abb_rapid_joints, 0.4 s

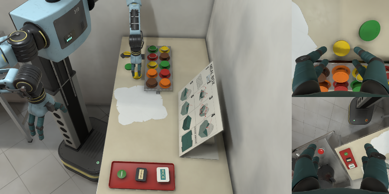R joints 85 114 -72 139 101 -97 -64, 268 -393 373, 0 0 -100, 0 100 0, 112, tips 19 -66 131, 19 66 131, -19 66 131, -19 -66 131. L joints 39 73 -91 122 46 -59 -4, 275 278 57, 1 0 -100, -40 92 -1, 64, tips 19 40 131, 19 -40 131, -19 -40 131, -19 40 131. Torso joints 896. Base. Camera 814 -712 1134, -28 58 -76, 90 44 0
T_ROB_R: MoveAbsJ [85.0,113.9,-72.3,138.6,101.2,-97.2,-64.3], vmax, fine, tool0;
T_ROB_R: g_MoveTo 111.7;
T_ROB_R: Set_thumb [18.6,-65.9,131.1];
T_ROB_R: Set_index [18.6,65.7,131.2];
T_ROB_R: Set_middle [-18.6,65.7,131.2];
T_ROB_R: Set_ring [-18.6,-65.7,131.2];
T_ROB_L: MoveAbsJ [38.9,73.1,-90.7,122.2,45.7,-58.5,-4.1], vmax, fine, tool0;
T_ROB_L: g_MoveTo 63.7;
T_ROB_L: Set_thumb [18.8,39.7,131.1];
T_ROB_L: Set_index [18.6,-40.2,131.3];
T_ROB_L: Set_middle [-18.6,-39.7,131.2];
T_ROB_L: Set_ring [-18.6,39.9,131.2];
Set_torso [896.1];
Set_base [0.0,0.0,0.0];

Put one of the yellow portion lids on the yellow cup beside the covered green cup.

T_ROB_L: MoveAbsJ [37.7,71.9,-91.2,120.2,44.5,-57.2,-3.8], vmax, fine, tool0;
T_ROB_L: g_MoveTo 64.4;
T_ROB_L: Set_thumb [18.8,39.5,131.1];
T_ROB_L: Set_index [18.6,-40.5,131.3];
T_ROB_L: Set_middle [-18.6,-40.5,131.2];
T_ROB_L: Set_ring [-18.6,39.7,131.2];
Set_base [-0.1,0.0,0.0];
